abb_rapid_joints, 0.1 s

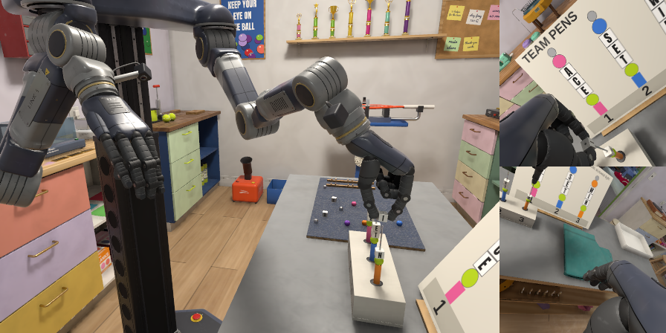R joints 82 29 -74 140 29 -104 18, 355 -240 249, 0 0 -100, 100 0 0, 96, tips 15 -12 123, 21 106 124, 4 106 125, -13 107 122, -28 104 102. L joints -21 57 -10 48 -21 -82 54, 666 24 188, 0 0 -100, -89 -45 0, 3, tips 16 -33 124, 16 -60 126, 7 -44 73, -10 -40 65, -21 -39 58. Torso joints 666. Base. Camera 826 -493 412, -64 72 -28, 75 66 -2
T_ROB_R: MoveAbsJ [82.4,29.3,-74.4,140.0,29.0,-104.5,18.4], vmax, fine, tool0;
T_ROB_R: g_MoveTo 96.0;
T_ROB_R: Set_thumb [14.9,-12.0,123.1];
T_ROB_R: Set_index [21.1,105.6,124.2];
T_ROB_R: Set_middle [3.9,106.3,125.3];
T_ROB_R: Set_ring [-12.5,106.7,121.6];
T_ROB_R: Set_little [-28.2,104.3,102.2];
T_ROB_L: MoveAbsJ [-21.0,56.5,-10.0,47.9,-21.3,-81.8,53.7], vmax, fine, tool0;
T_ROB_L: g_MoveTo 3.4;
T_ROB_L: Set_thumb [15.6,-33.3,124.2];
T_ROB_L: Set_index [15.5,-59.8,125.8];
T_ROB_L: Set_middle [6.7,-43.5,72.7];
T_ROB_L: Set_ring [-9.6,-39.9,64.8];
T_ROB_L: Set_little [-21.4,-39.0,58.4];
Set_torso [666.5];
Set_base [0.0,0.0,0.0];

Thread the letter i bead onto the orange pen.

T_ROB_L: MoveAbsJ [-21.1,56.7,-10.1,46.5,-21.4,-80.6,54.3], vmax, fine, tool0;
T_ROB_L: g_MoveTo 1.2;
T_ROB_L: Set_thumb [15.2,-34.4,123.9];
T_ROB_L: Set_index [15.7,-58.0,125.2];
T_ROB_L: Set_middle [6.6,-43.1,73.2];
T_ROB_L: Set_ring [-9.9,-40.2,65.4];
T_ROB_L: Set_little [-21.1,-39.0,58.3];
